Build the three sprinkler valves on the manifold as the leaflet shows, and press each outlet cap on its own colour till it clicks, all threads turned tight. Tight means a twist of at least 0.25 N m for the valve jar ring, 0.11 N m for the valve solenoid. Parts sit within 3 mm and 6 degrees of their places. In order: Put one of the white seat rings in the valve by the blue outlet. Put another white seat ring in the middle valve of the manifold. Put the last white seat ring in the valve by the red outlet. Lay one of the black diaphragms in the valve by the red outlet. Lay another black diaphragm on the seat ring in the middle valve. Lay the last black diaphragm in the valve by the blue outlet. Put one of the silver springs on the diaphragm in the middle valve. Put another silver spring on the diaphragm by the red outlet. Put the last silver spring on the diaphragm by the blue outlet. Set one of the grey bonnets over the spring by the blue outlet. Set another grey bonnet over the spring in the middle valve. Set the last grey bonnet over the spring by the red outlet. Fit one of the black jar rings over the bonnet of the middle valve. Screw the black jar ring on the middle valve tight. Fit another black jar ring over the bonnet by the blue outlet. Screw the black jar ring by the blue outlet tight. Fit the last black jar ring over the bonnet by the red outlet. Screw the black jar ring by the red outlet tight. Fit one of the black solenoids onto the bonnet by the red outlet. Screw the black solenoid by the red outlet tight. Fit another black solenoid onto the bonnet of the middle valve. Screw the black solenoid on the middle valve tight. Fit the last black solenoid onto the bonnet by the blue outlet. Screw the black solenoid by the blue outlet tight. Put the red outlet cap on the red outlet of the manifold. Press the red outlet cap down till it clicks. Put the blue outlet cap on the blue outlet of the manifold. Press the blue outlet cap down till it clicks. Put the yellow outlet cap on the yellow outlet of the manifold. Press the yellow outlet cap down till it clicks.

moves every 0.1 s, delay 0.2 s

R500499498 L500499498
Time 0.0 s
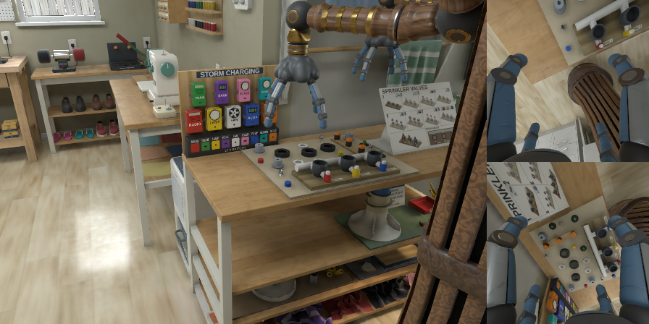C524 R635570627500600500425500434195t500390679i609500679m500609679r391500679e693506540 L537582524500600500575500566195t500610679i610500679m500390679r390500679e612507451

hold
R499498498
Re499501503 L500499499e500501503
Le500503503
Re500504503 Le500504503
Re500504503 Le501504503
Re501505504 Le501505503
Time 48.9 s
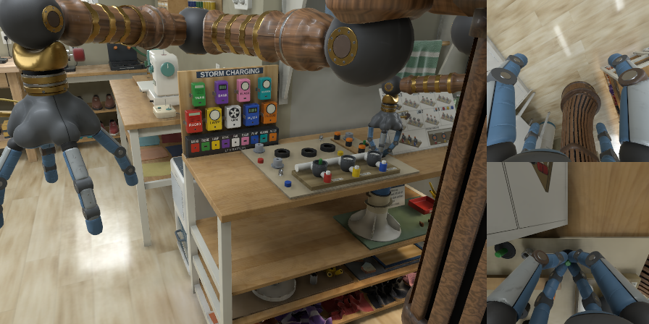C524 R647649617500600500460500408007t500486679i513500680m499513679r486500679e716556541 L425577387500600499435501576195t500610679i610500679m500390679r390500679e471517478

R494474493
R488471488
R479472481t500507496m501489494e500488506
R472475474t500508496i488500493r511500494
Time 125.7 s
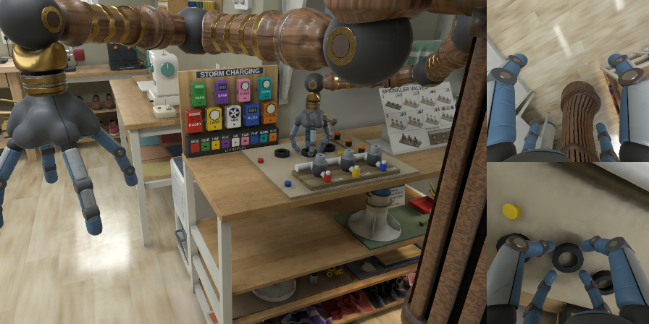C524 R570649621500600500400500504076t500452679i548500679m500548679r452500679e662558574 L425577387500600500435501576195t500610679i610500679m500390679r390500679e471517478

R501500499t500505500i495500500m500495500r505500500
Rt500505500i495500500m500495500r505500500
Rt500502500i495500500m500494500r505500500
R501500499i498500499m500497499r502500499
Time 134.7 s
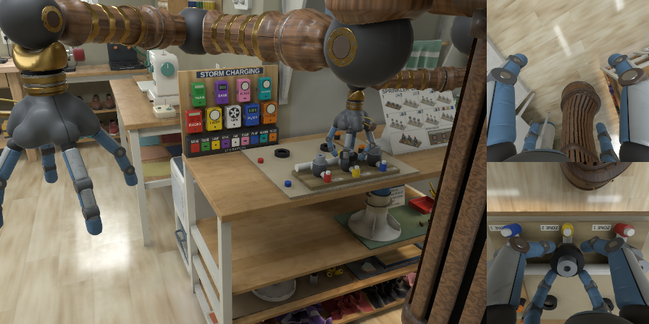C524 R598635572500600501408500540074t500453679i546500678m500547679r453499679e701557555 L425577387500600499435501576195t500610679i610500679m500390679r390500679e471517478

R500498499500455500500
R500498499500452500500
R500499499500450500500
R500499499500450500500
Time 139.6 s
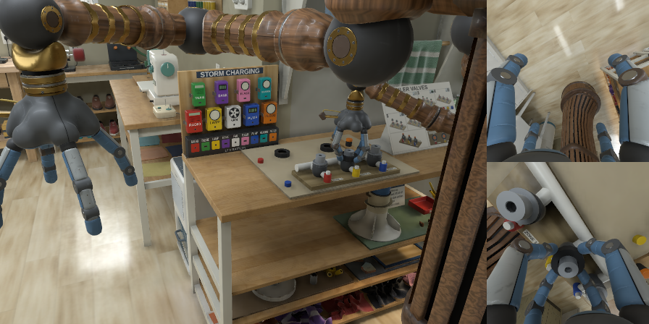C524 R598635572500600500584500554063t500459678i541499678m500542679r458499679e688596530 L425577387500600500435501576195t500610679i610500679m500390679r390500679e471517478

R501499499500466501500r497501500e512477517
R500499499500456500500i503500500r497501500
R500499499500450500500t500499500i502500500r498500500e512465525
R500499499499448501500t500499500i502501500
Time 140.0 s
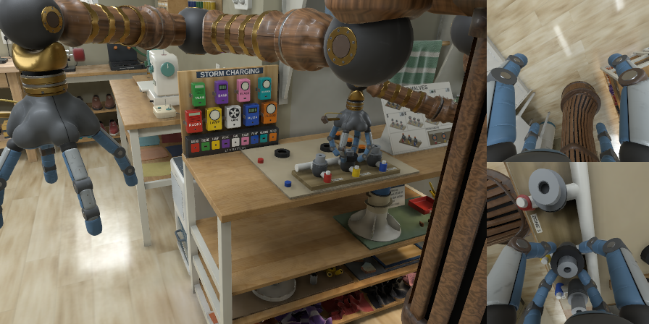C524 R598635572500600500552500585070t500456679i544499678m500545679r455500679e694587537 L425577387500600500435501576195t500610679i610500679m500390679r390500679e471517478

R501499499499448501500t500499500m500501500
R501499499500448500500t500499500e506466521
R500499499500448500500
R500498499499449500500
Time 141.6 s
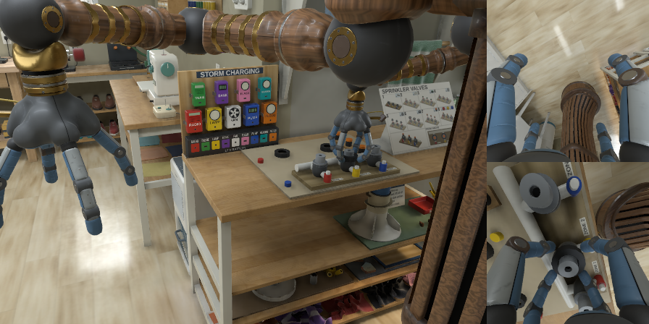C524 R598635572500600500440500420074t500454679i546500678m500547679r453500679e698536565 L425577387500600499435501576195t500610679i610500679m500390679r390500679e471517478

R500499499500452500500e490475510
R501499499500452500500t500504500i497500500m500496500r505500500
R501499498500452500500i496500500m500495500
R500499498499455500500t500504500r506500500
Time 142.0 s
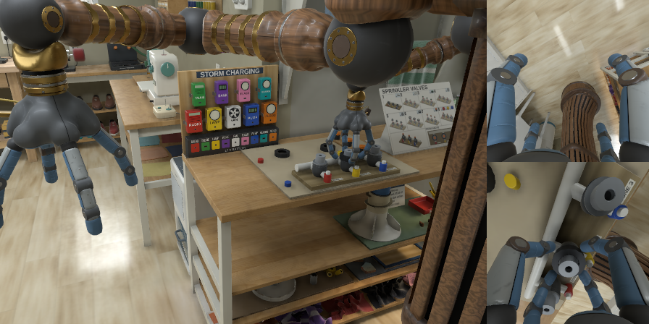C524 R598635572500600501510500401074t500454679i546500678m500547679r453500679e695525569 L425577387500600499435501576195t500610679i610500679m500390679r390500679e471517478

R500498499499471501500t500504500i496500500m500495500r506500500
R500499500500492501500t500504500i496500500m500495500r506500500
R501500499500518500500t500504501m501500500r502500500
R501500499500538500500t500501500i499500500m501497499r503500499
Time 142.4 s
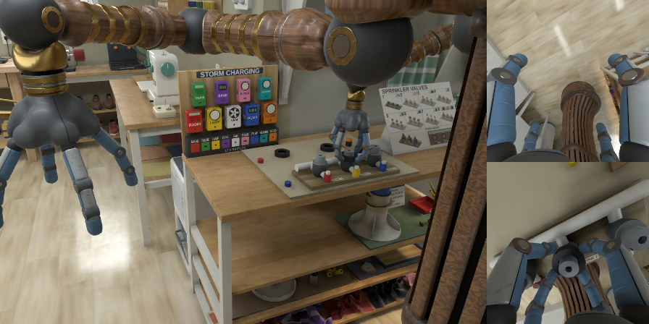C524 R598635572500600500564500424065t500458679i543500678m500543679r458500679e691516572 L425577387500600499435501576195t500610679i610500679m500390679r390500679e471517478

R500500499500547500500t500504498i494501498m500492497r508500497
R500500499500549500500t500507496i489501496m499487495r514499495e504522495
R500500499501548499500t500509496i486501495m499485495r515499494
R500499499501548499500
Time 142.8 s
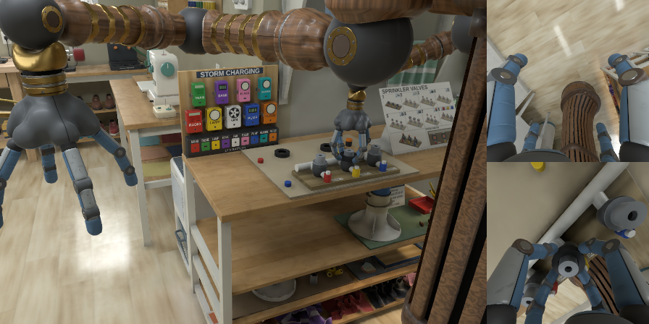C524 R598635572499600500525500403062t500460679i542499679m500542679r460500679e695523569 L425577387500600500435501576195t500610679i610500679m500390679r390500679e471517478

R500499499500550500500
R500499499500550500500m498487495
R500499499500550500500i487502495
R500499499501550500500
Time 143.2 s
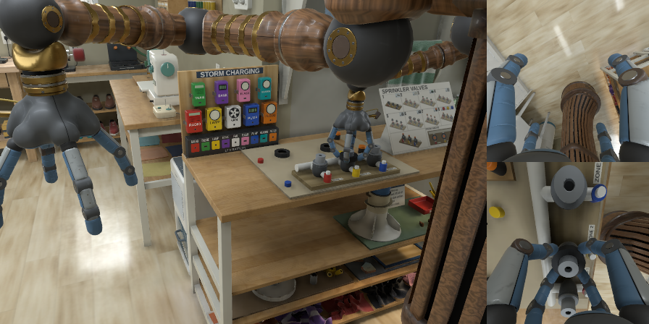C524 R598635572500600500461500408060t500461678i541499678m500540679r461500679e698534566 L425577387500600500435501576195t500610679i610500679m500390679r390500679e471517478

R499499499501550500500
R499499499500550500500e500527490
R499499499500550500500
R499499499500550500500
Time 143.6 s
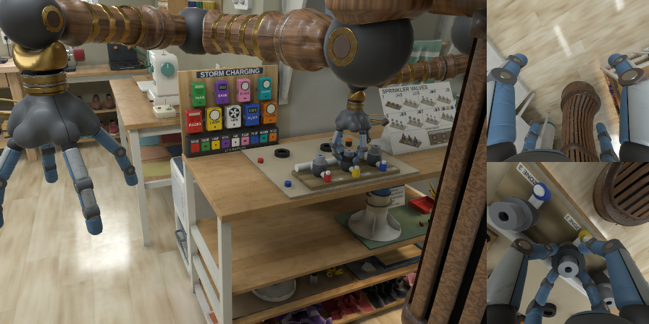C524 R599636572500600500404500471060t500461678i541499678m500540678r461500679e701547560 L425577387500600500435501576195t500610679i610500679m500390679r390500679e471517478

R499499499500549500500
R499499499500549500500e495528488
R499499499500551500500
R499499499500552500500
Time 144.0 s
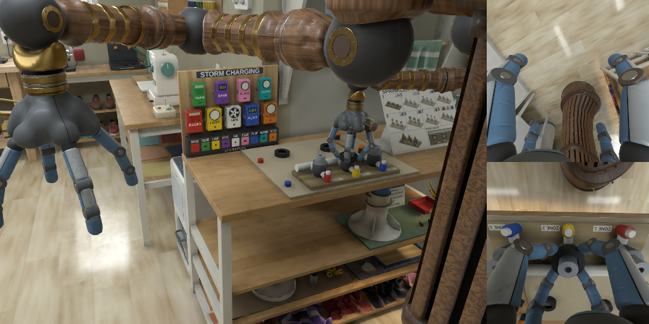C524 R599636572500600500411500546060t500460678i541499678m500540678r461499679e701560554 L425577387500600500435501576195t500610679i610500679m500390679r390500679e471517478

R499499499501552500500
R499499499501552500500m498489496
R499499500500552500500e486533482
R499499500500553500500
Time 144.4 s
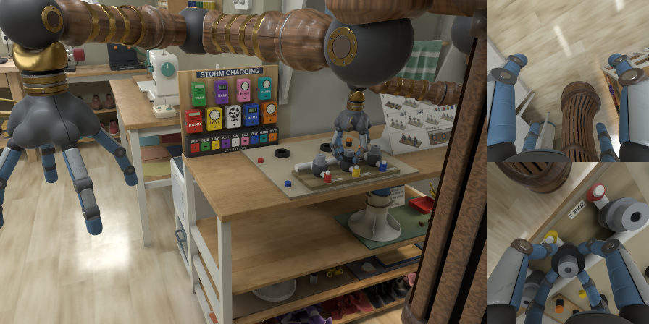C524 R599636572500600500471500596060t500460678i540499678m499540678r461499679e699574545 L425577387500600499435501576195t500610679i610500679m500390679r390500679e471517478

R499499500501554500500
R499499500501555500500e478535477
R499499500500551500500t500507497i492501497m500491497r511501496
R500499500500533500500t500502499i497500499m500497499r504500499e487515490
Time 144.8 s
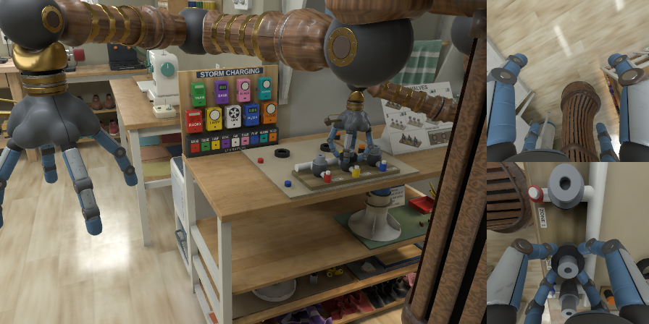C524 R598636572500600499551501586060t500460678i540500678m498540678r460499679e693590535 L425577387500600500435501576195t500610679i610500679m500390679r390500679e471517478

Rt500499500i501500500m501500500r499500500e501495505
R500499500501491500500t500498500i501500500m500501500e511480517
R500499499501477500500t500498500i502500500m500502500r499500500
R500499499500472500500t500498500i503500500m501502500r499500500
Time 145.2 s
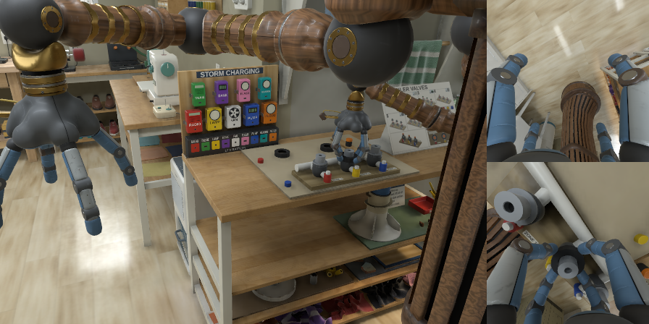C524 R598636572500600499587501550062t500459678i541500678m498541678r459499679e688597530 L425577387500600500435501576195t500610679i610500679m500390679r390500679e471517478

R500499499500471500500t500496500i504500500m501504500r497501500e510479516
R500499499500463501500t500497500m500503500r496501499
R500499499500453501500m500502500
R500499499500449500500t500499500i501500500m501501500e511465525
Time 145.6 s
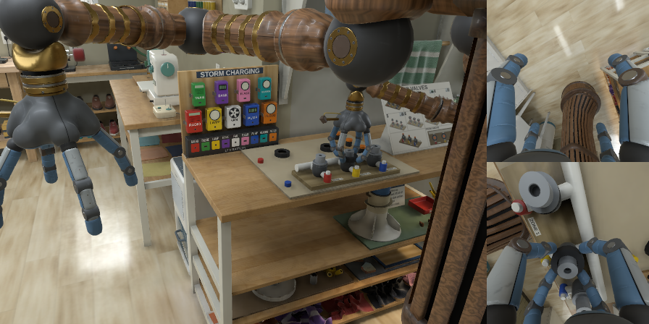C524 R598636572501600499566500575066t500457679i543500678m498543679r457498680e694588537 L425577387500600500435501576195t500610679i610500679m500390679r390500679e471517478

R500499499500448500500i501500500m501501500r499501500
R501498499499448500500t500499500
R501498499499448500500e505466520
R500499499500449501500
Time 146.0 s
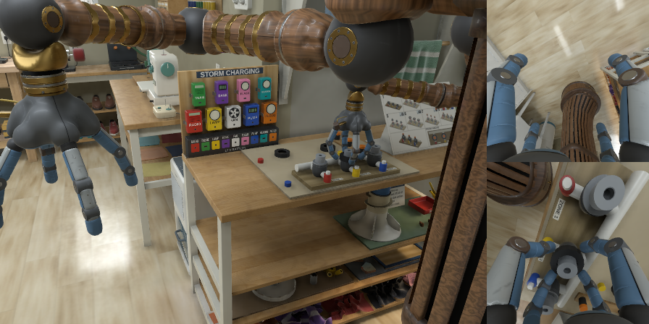C524 R598636572501600500489500599072t500454679i545500678m499546679r454499679e699573547 L425577387500600499435501576195t500610679i610500679m500390679r390500679e471517478

R500499499500454501500
R501499499499459500500i501500500
R500499499500459500500e498484510
R500499499500455500500
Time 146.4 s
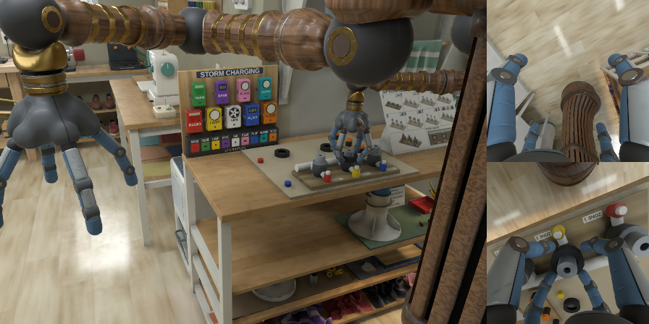C524 R598636572500600500423500564073t500453679i546500678m499546679r453500679e701559554 L425577387500600499435501576195t500610679i610500679m500390679r390500679e471517478

R500499499500452500500
R500499499500450500500
R500499499500450500500
R500498499500450500500
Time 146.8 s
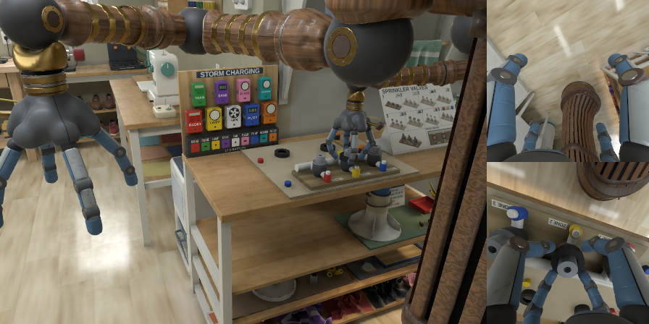C524 R598636572500600501400500500073t500453679i547500678m499546679r453500679e700549559 L425577387500600499435501576195t500610679i610500679m500390679r390500679e471517478

R501499499500450500500
R501499499500451500500
R500499499500451500500e491472512
R500498499500452500500
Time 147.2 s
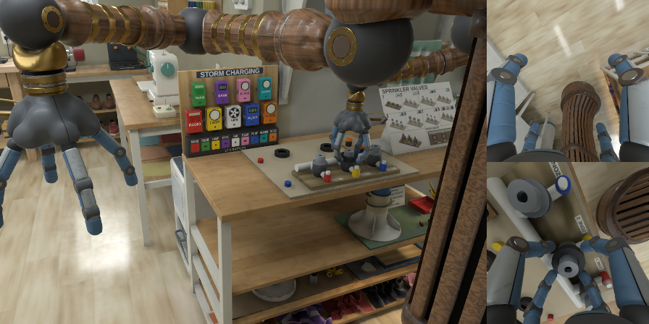C524 R598636572500600501429501429073t500453679i547500678m499546679r453500679e698537565 L425577387500600499435501576195t500610679i610500679m500390679r390500679e471517478

R500498499500452500500
R501499499499452500500
R501499499500452500500t500504500i496500500m501495500r505500500
R501499499500453500500
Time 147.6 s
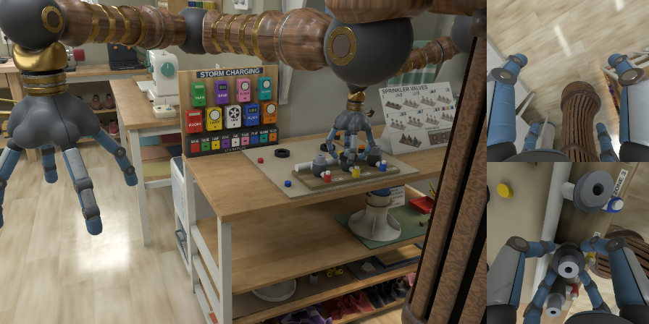C524 R598636572500600501497501400073t500453679i547500678m499546679r453500679e695525569 L425577387500600499435501576195t500610679i610500679m500390679r390500679e471517478

R500499499500459500500t500504500
R500499499500477500500t500504500i496500500m500495500r505500500
R500499499500493500500t500504500i496500500m500500499r505500500
Rt500504500m500501500r500501500
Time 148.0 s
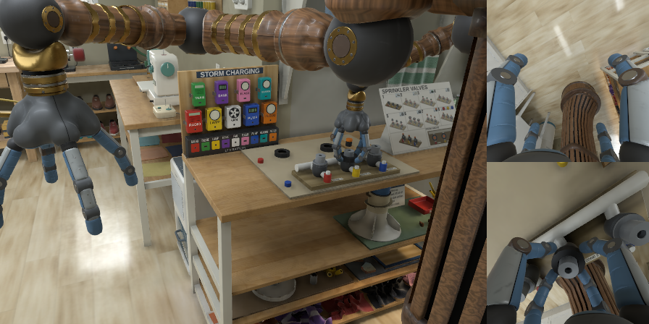C524 R598636572500600500562500422066t500457679i543500678m500543679r458500679e690516572 L425577387500600499435501576195t500610679i610500679m500390679r390500679e471517478

Rt500501500i499500500m500496499r503501499
Rt500504498i494500498m500489497r508500497
Rt500507497i489500496m500484495r514500495
R500499499500506500500t500508496i487500495m500484494r515500494
R500499499500525500500t500508497m500485495r514501495
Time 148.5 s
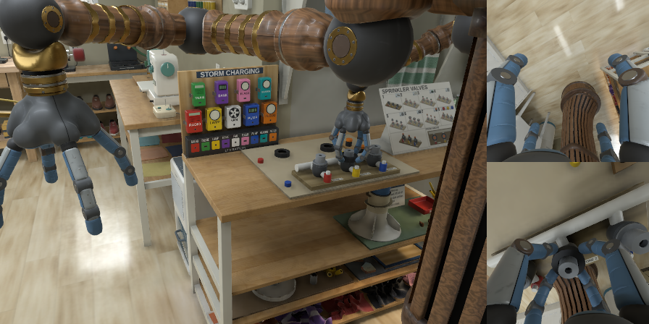C524 R598636572500600500567500426063t500460679i541500679m500543679r459500679e690515572 L425577387500600499435501576195t500610679i610500679m500390679r390500679e471517478

R500499499500542500500i488501496e507516496
R500499499501547500500
R500499499501547500500
R500499499500548500500
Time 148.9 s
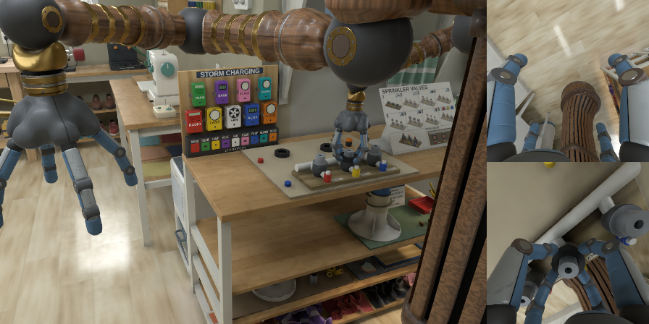C524 R598636572500600500537500407061t500461678i540499678m500541679r460500678e692520571 L425577387500600499435501576195t500610679i610500679m500390679r390500679e471517478

R500499499500548500500
R500499499501548500500
R500499499501549500500
R499499499500550500500e504525492
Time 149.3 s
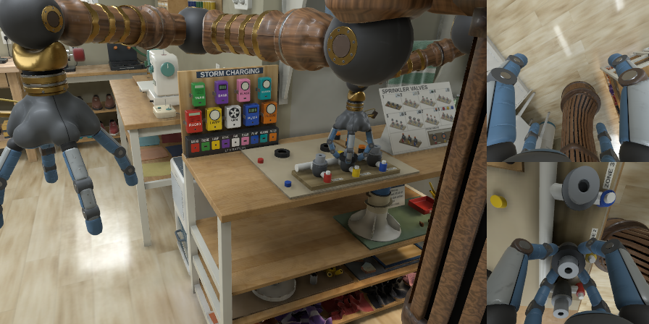C524 R598636572500600500465500406061t500461678i541499678m501541679r460500678e697530567 L425577387500600500435501576195t500610679i610500679m500390679r390500679e471517478

R499499499500550500500
R499499499501550500500i487503495m498486495r512500495
R499499499501550500500
R499499499501550500500
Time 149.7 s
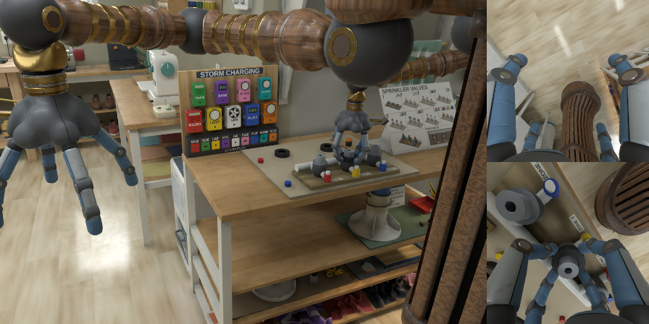C524 R599636572500600500410500457061t500460678i541499678m501541679r461500678e700542562 L425577387500600500435501576195t500610679i610500679m500390679r390500679e471517478

R499499499500550500500
R499499499500550500500e497528488
R499499499501550500500
R499499500501551500500
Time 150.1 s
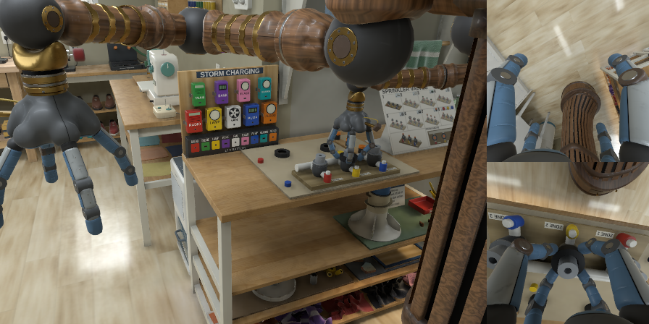C524 R599636572500600500406500533061t500460678i541499678m500541679r460499678e701556556 L425577387500600500435501576195t500610679i610500679m500390679r390500679e471517478

R499499500500552500500
R499499500500553500500e491533483
R499499500501553499500
R499499500501552499500
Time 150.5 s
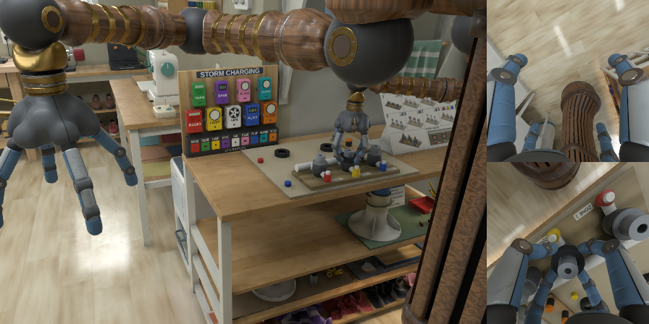C524 R598636572500600499457501590061t500460679i540499678m499540679r460498678e700570548 L425577387500600500435501576195t500610679i610500679m500390679r390500679e471517478

R500499500501553500500e485535479
R500499499501554500500i489503496m500488496r514502495
R500499499501554500500e479535476
R500499500500555500500
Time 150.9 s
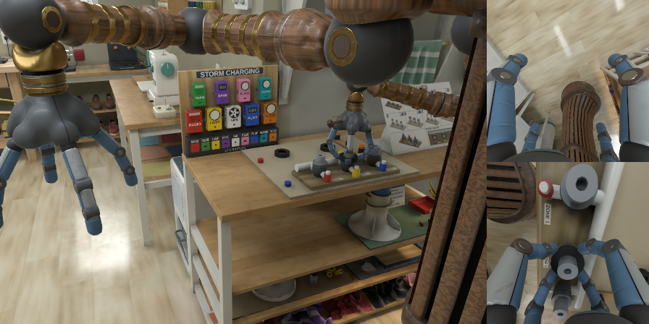C524 R598636572500600499527501596061t500460679i540499678m499540679r459498679e695585538 L425577387500600500435501576195t500610679i610500679m500390679r390500679e471517478

R499499499500549500500m496488495r514495495e475530479
R500499499501528499500m493489496r513491496
Ri491504497m490489496r513486496
hold
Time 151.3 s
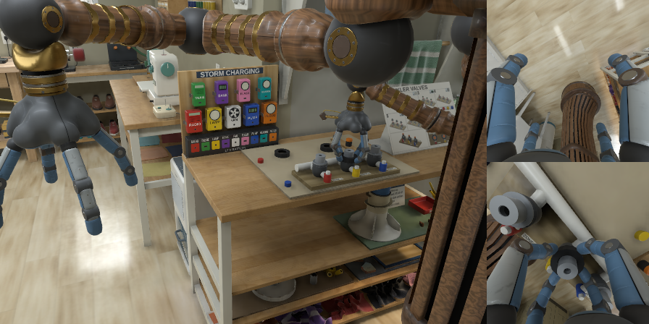C524 R598636572499600499592501538060t500460679i539499678m505539678r460508678e686600527 L425577387500600500435501576195t500610679i610500679m500390679r390500679e471517478

R499500499500501500500t500509496i490506496m494489496r514491495
Rt500506498i494504498m497493498r509496497
R499499499t500501500i498500500m500498500r502500500e501496505
Rt500499500i501499500m501500500r499501500e503493507
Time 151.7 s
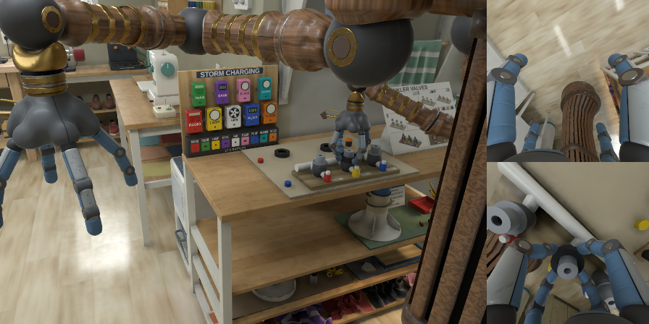C524 R598636572500600500595500532060t500460678i539499678m500539678r460500679e685601526 L425577387500600500435501576195t500610679i610500679m500390679r390500679e471517478

Rt500498500i501499500m500501500r499501500
Rt500497500i502500500m500501500r498500500
Rt500497500i503500500m500502500r498500500
Rt500495500i506500500m499505499r494499499
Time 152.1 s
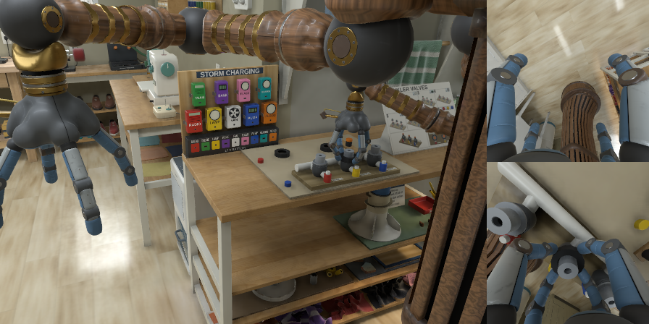C524 R598636572500600500595500532063t500459679i540499678m501541679r458501679e686599528 L425577387500600500435501576195t500610679i610500679m500390679r390500679e471517478

Rt500496500i505501500m499506499r495499499
R501499499
Ri502501500m499502500r499499500
Rt500499500
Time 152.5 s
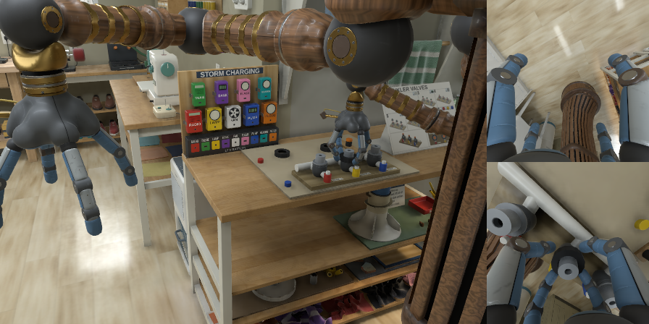C524 R598636572500600500595500531072t500454679i545499678m501546678r453501679e686600528 L425577387500600500435501576195t500610679i610500679m500390679r390500679e471517478

Re502495506
R500497499e505490510
R501492499e505488512
R501486500500496500500i501500500e505486515
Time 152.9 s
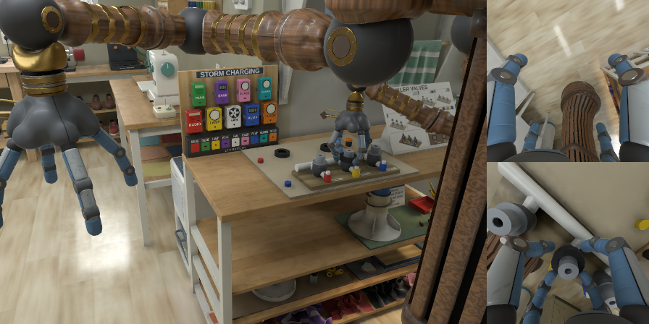C524 R598636572500600500595500531076t500452679i547500678m500548678r452500678e687599528 L425577387500600500435501576195t500610679i610500679m500390679r390500679e471517478

R500479503500485500500e505481522
R500475510500474500500e506473529
R499479524500464500500e505464536
R497486537500458500500e503459538
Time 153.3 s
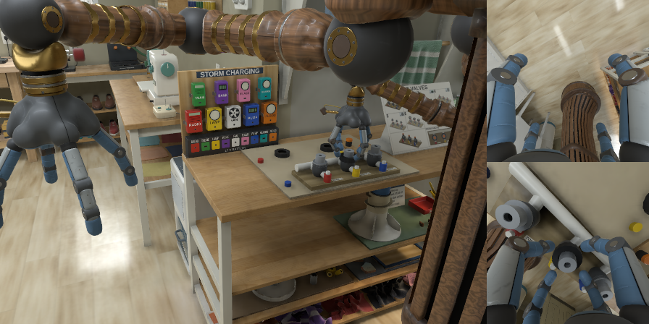C524 R598632572500600500593500536076t500452679i548500678m500548678r452500678e690592535 L425577387500600500435501576195t500610679i610500679m500390679r390500679e471517478

R497497542499457501500e500462533
R498505542500458501500e498468526
R498510540500459501500e496473522
R498512538501460501500e493477520
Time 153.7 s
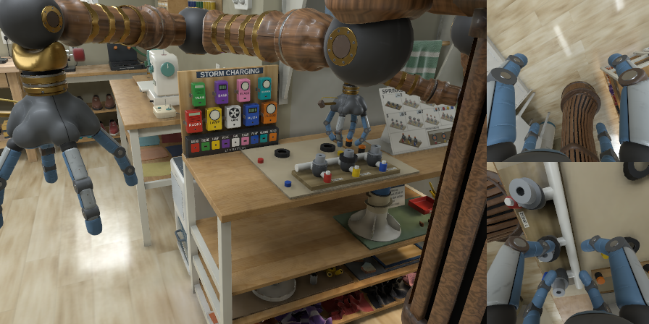C524 R597625587501600499551500586076t500452679i548500678m500548678r452500678e692575550 L425577387500600499435501576195t500610679i610500679m500390679r390500679e471517478

R498513537501461501500e491479519
R498515537501461500500e489481518
R498516536501461500500e485484517
R498515536501462501500e484486516
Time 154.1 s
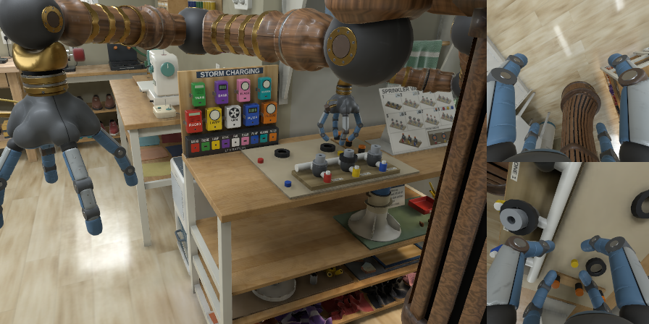C524 R596629603500600499499501600076t500452679i548500678m500548678r452500678e689564560 L425577387500600499435501576195t500610679i610500679m500390679r390500679e471517478

R498515535501462501500e482487516
R499514532501461500500e482489514
R499512526501460500500e483490512
R499509521501460500500e485484513
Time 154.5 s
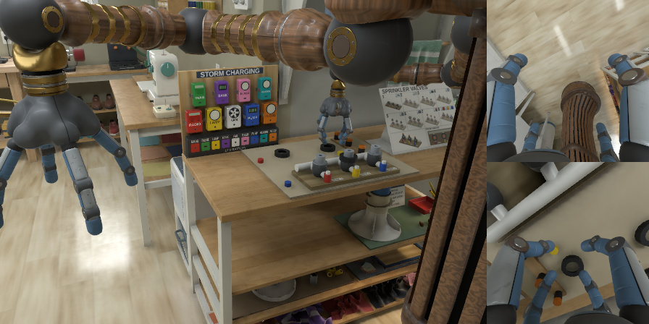C524 R594636620500600499442501582076t500452679i548500678m500548678r452500678e682557567 L425577387500600499435501576195t500610679i610500679m500390679r390500679e471517478

R499507516501463501500e488485511
R500503511501469501500e491491507
R500501505501478500500
R500500502501487500500
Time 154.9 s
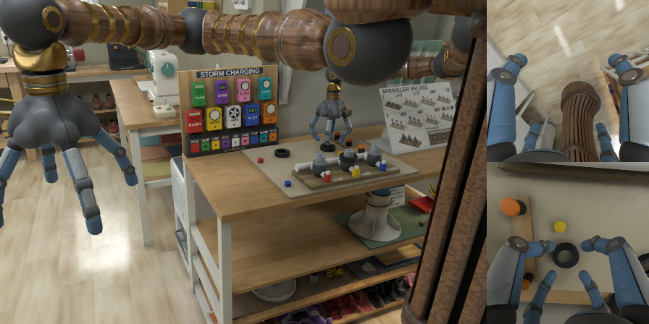C524 R593642633500600499404500527076t500452679i548500678m500548678r452500678e676550573 L425577387500600499435501576195t500610679i610500679m500390679r390500679e471517478

hold
R500499499500499500500
hold
hold
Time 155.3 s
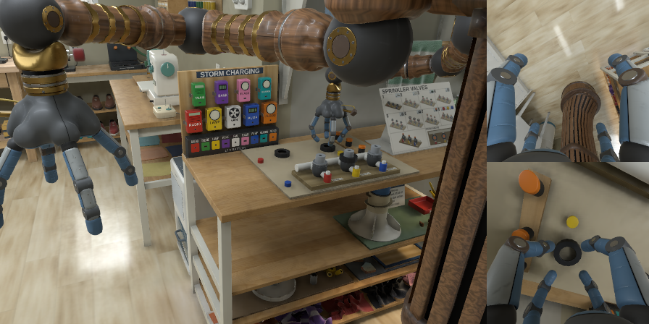C524 R593643635500600500400500504076t500452679i548500678m500548678r452500678e675549573 L425577387500600499435501576195t500610679i610500679m500390679r390500679e471517478

hold
R501505498
R501511498
R500515498
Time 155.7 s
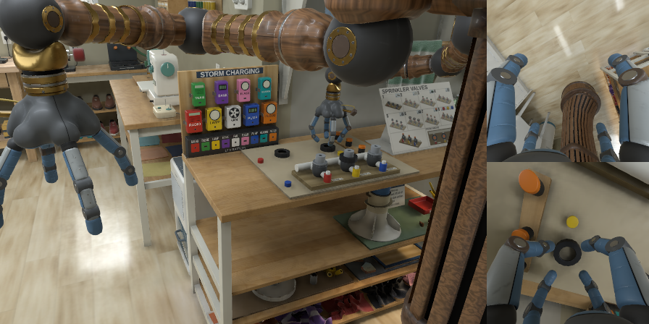C524 R593643635500600500400500504076t500452679i548500678m500548678r452500678e675549573 L425577387500600499435501576195t500610679i610500679m500390679r390500679e471517478

R500516499t500502500i498500500m500499500r502500500
R500512499t500505500i496500500m500496500r504500500
R500506499
Rt500505500i496500500r504500500
